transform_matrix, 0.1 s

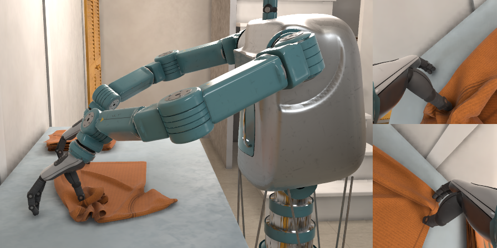R 639 -204 798, -2 0 -100, 100 0 -2, 56, tips 15 11 124, 21 81 125, 4 82 125. L 628 168 797, -1 0 -100, -99 -17 1, 96, tips 16 11 123, 21 -101 125, 4 -100 125. Base. Camera 411 1287 1247, -8 -97 -22, -100 8 1
right matrix: -0.003 1.000 -0.017 0.639 1.000 0.003 0.001 -0.204 0.001 -0.017 -1.000 0.798; gripper: 0.056; thumb: 0.015 0.011 0.124; index: 0.021 0.081 0.125; middle: 0.004 0.082 0.125
left matrix: 0.172 -0.985 -0.007 0.628 -0.985 -0.172 -0.002 0.168 0.001 0.007 -1.000 0.797; gripper: 0.096; thumb: 0.016 0.011 0.123; index: 0.021 -0.101 0.125; middle: 0.004 -0.100 0.125
base: 0.000 0.000 0.000

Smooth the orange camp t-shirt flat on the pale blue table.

right matrix: -0.001 1.000 -0.026 0.638 1.000 0.001 0.001 -0.204 0.001 -0.026 -1.000 0.796; index: 0.021 0.083 0.125; middle: 0.003 0.081 0.126
left matrix: 0.171 -0.985 -0.006 0.625 -0.985 -0.171 -0.001 0.168 0.000 0.007 -1.000 0.797; thumb: 0.016 0.011 0.122; index: 0.021 -0.103 0.126; middle: 0.004 -0.103 0.125
